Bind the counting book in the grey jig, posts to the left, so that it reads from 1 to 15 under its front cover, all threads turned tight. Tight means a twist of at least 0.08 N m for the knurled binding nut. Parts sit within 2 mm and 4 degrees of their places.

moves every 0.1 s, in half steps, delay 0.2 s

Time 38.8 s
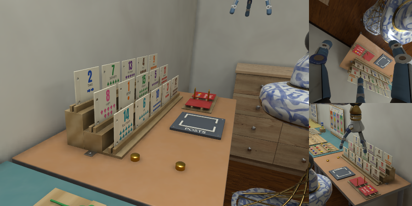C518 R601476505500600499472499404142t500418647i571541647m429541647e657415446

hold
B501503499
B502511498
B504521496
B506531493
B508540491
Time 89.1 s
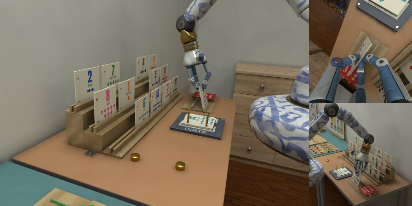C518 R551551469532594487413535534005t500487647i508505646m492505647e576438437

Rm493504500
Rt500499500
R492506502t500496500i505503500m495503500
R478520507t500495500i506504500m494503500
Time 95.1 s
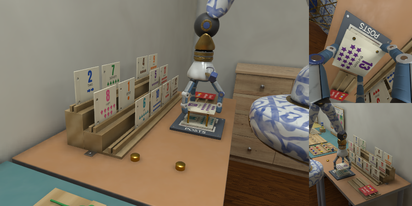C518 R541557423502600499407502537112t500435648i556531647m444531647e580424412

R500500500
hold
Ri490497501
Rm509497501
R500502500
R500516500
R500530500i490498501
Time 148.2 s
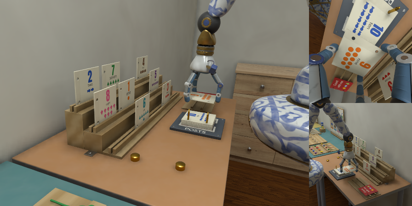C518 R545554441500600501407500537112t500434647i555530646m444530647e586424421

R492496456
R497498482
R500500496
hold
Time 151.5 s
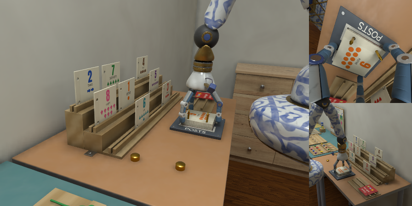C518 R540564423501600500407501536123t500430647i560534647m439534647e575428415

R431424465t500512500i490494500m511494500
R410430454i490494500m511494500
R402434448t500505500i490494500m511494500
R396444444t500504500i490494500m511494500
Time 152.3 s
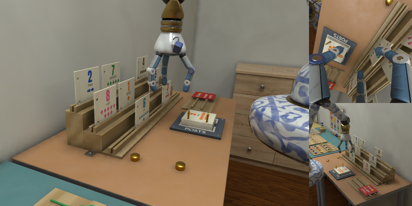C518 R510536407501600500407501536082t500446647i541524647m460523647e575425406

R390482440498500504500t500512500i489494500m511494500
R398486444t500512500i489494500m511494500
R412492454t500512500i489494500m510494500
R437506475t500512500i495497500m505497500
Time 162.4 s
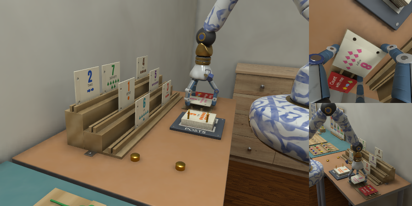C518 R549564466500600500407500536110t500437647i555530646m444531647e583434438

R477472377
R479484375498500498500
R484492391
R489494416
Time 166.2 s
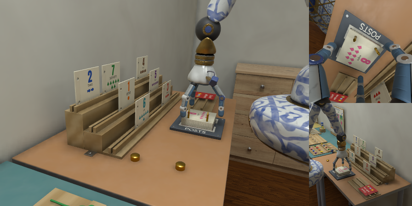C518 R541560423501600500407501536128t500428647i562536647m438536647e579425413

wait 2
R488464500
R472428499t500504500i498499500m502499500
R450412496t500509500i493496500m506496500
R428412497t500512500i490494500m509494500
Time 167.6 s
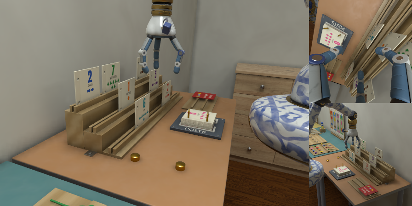C518 R503526421502600500407502536084t500445647i541524647m458524647e574427411

R394478494t500511500i489494500m511494500
R410486496500500504500t500512500i489494500m511493500
R436500501t500512500i490494500m511493500
R462514506500500502500t500513500i495497500m505497500
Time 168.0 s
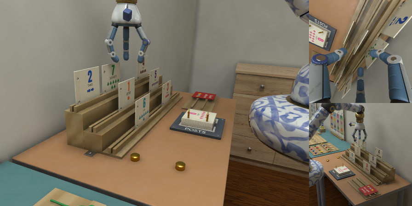C518 R478520420502600500407501536058t500456647i528516647m470517647e557441412

R482512505t500513500i496498500m505497500
Rt500502499i496498499m504498499
R500500500t500504498i492495497m509495497
Rt500502500i499499500m501499500
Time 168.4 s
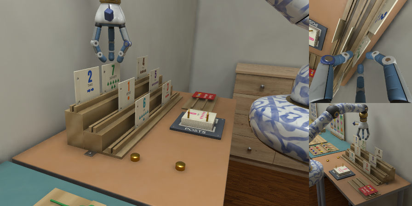C518 R468521420501600500407501536033t500473647i520512647m479512647e549450412

R500504500t500505500i497498499m503498499
R498522500t500502501i500500501m500500501
R496540498t500504501i497498501m503498501
R498532498t500504500m503498501
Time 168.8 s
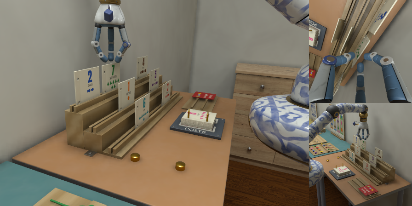C518 R468521420500600500407500536023t500477646i516509646m484509646e549450412

R500514500t500506500i496498500m504498500
Rt500506500i495497500m505497500
R500502500t500505500i495497500m505497500
Rt500506500i495497500m505497500
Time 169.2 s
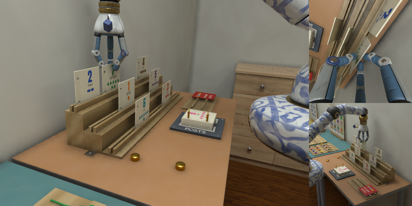C518 R468527420500600500407500536015t500482647i513507647m487507647e548451412

Rt500506500i495497500m505497500
Rt500502499i497498499m503498499
Rt500504497i494497496m506497496
R500496500t500507495i490494493m510494493
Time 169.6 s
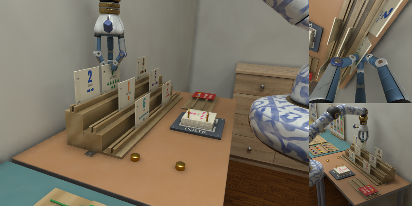C518 R468528420500600500407500536003t500488648i507504648m493504648e548451412

R502470500t500510495i488493492m512493492
R508440500m512493492
R528418501500500498500
R550416506498500494500
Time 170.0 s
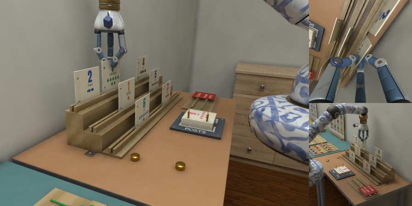C518 R468523420500600500407500536001t500489646i506504646m494504646e548451412

R583448519498498494500
R608490536498498492500
R618520547498500492500
R614540549498500492500
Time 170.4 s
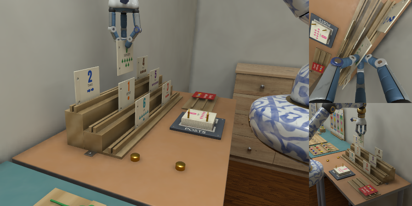C518 R485510424504600499406504535000t500489646i506504646m494504646e563436413

R610548552498500492500
R608550554498500492500
R608552554498500490500
R608552554495500486500
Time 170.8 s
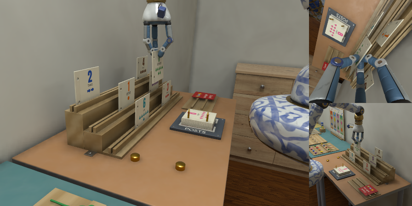C518 R507519433507600497407508535000t500489646i506504646m494504646e574428414

R602552558495500482500
R595552568493500480500
R583552581493500480500e496522552
R574552593495500482500
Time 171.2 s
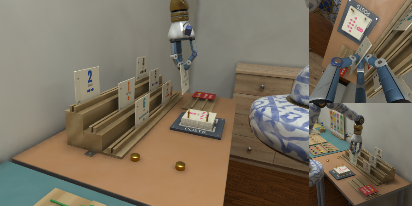C518 R530530445517598493408518535000t500489646i506504646m494504646e582425418

R566548593495500484500
R557544582497500486500
R538536555500500492500
R519528525500500496500
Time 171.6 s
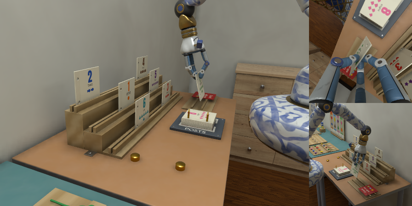C518 R548542466530595488412533534000t500489646i506504646m494504646e580433433

R506514508
hold
hold
R500500498
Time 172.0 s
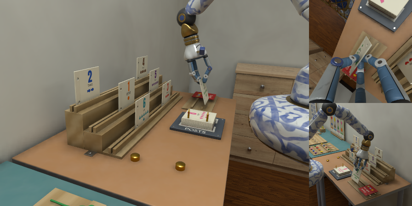C518 R551546469532594487412534533000t500489646i506504646m494504646e579435435

R500502498
R500510500
R500520500498500500500
R500526502
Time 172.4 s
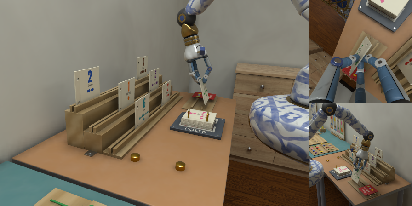C518 R551547469532594488412534534000t500489646i506504646m494504646e579436436

R500524502498502502500t500507497i491495495m509495495
R500516500t500502499i497498498m503498498
Rt500499500i501500500m499500500
Rt500499500i501501500m499501500
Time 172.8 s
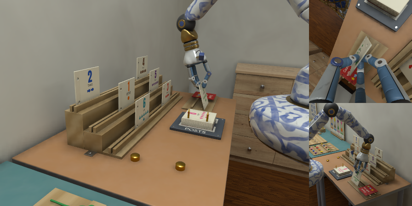C518 R551551469531594486412534534001t500489646i506504646m494504646e577438438

Rt500499500i502501500m498501500
Rt500498500i502501500
Rt500494500i506503500m494503500
Rt500492500i509505500m491505500
Rt500495500
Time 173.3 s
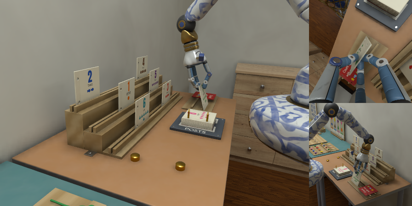C518 R551552469531594486412534534009t500485647i509506646m491506646e577438438

Rt500499500
R498502500t500499500i503502500m497502500
R486514505t500494500i506503500m494503500
R472526511502498498500t500498500i503501500m497501500
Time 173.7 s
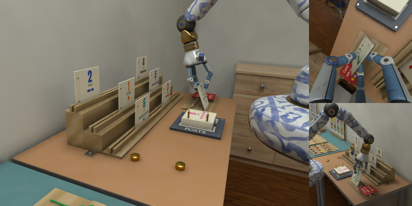C518 R551552469531594486412534534023t500480647i517510646m483510646e577438438

R470536511504498498500t500494500i506503500m494503500
R476542509502500500500t500498500i503501500m497502500
R484546507t500493500i507504500m493504500
R486542507t500498500i502501500m498501500
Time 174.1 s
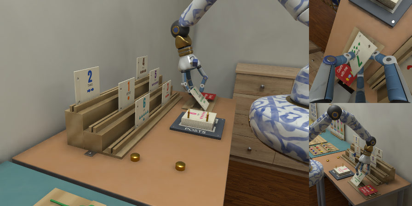C518 R545558471532594488412535534034t500474647i522512646m478512646e573443440

R484520505t500493500i506504500m494503500
R484496507502500504500t500498500i502501500m498501500
R506490498507500520500t500493500i506504500m494504500
R530492489513500535500t500489500i509506500m490506500
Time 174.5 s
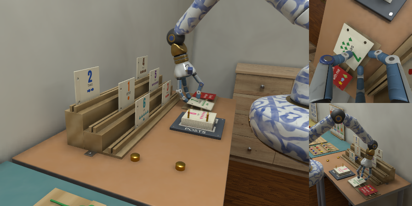C518 R542564473532594487412534534046t500468647i527515646m473515646e569449443

R543496484516500541500t500485500i514508500m486508500
R541500484516500541500t500483500i515509500m485509500
R528502491509500526500t500483500i516509500m484509500
Rt500482500i516509500m484509500
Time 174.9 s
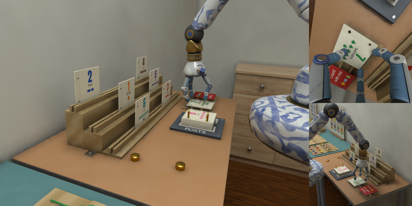C518 R548563470508600497407508536072t500455647i538522647m462522647e579438440

R500500500500500502500t500482500i516509500m484509500
Rt500485500i513507500m487507500
Rt500491499
hold
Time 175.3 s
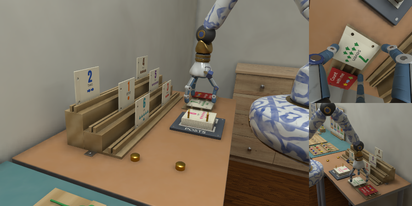C518 R550563470499600500407499536123t500430647i560534647m440534647e585434438

Rt500500499
Rt500501500
R502506500
R506524496
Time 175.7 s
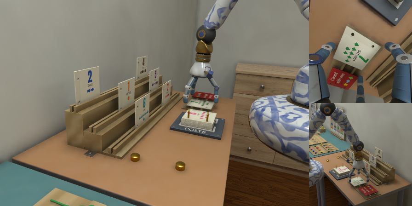C518 R550564470500600500407500536129t500427646i563536647m437536647e585434438

R506534494500502500500t500505500i498499499m502499499
R504524498t500510500i493496499m507496499
R502508500t500511500i490495500m510495500
Rt500508500i489494500m511494500
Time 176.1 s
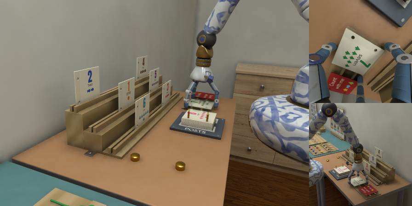C518 R551569469500600500407500537125t500430647i561535647m438535647e584436440

Rt500500501i499499500m502499500
Rt500497501i494497501m506497501
Rt500502501i490495501m510495501
hold
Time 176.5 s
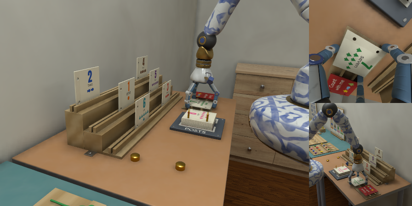C518 R551569469500600500407500537113t500436647i557532646m443532646e583436440

Ri490496501m510496501
R498490492
R491456470
R484430443500500498500
R480436409m510497501
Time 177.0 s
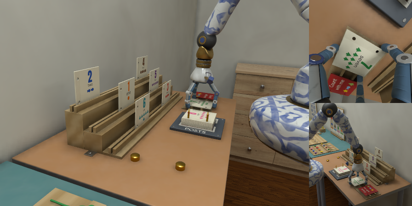C518 R550567468500600500407500537112t500435647i556530646m444530646e584434437

R479458385
R479476375498498498500
R479486379
R482492397498500498500i490497501
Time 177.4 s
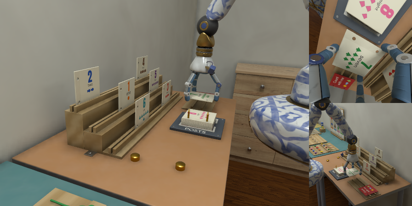C518 R546556451500600501407500537112t500435647i556530646m444530646e586426424

R487494422498500498500
R494498456
R497500482
hold
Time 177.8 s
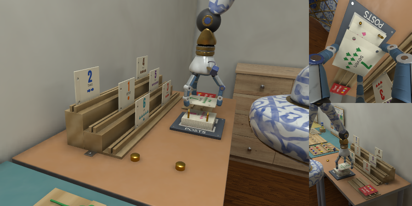C518 R543553429502600500407501536112t500435647i556530647m444530646e585423413

hold
hold
hold
hold
R496504490m510498501
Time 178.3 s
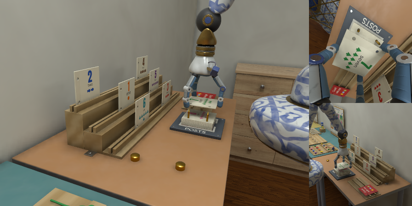C518 R542553426502600500407502536112t500435647i556530647m444530646e584423413

R493510480
R493514482
R496516488m510497501
R498518494i490498501
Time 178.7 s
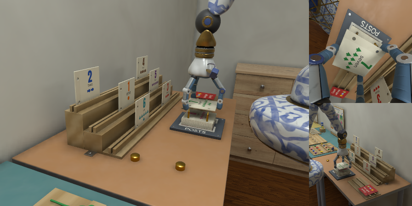C518 R541555424502600500407502536112t500435647i556530647m444531647e583423412

R500518498
R500510500
R500504500
hold
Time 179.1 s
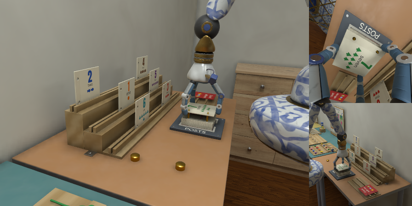C518 R541559423502600500407502536112t500436647i556531647m444531647e580425413

Ri489497501
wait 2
R500516500
R500530500t500502500i492498501m508498501
R500524500t500501500i497499500m503499500
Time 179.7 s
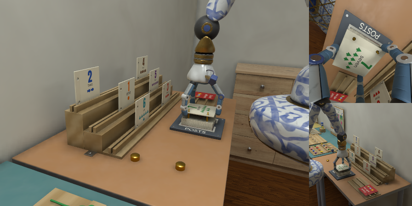C518 R541559423502600500407502536112t500436647i556531647m444531647e578426414

R500510500t500499500i501500500m499500500
Rt500499500i501501500m499501500
Rt500498500i501501500m498501500
Rt500497500i502502500m498502500
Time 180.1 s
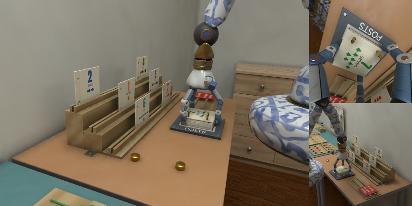C518 R541563423502600500407502536113t500435647i557531646m443531646e575427414

Rt500496500i503502500m497502500
Ri503502500m497502500
R500492500i502502500m498502500
R496464498
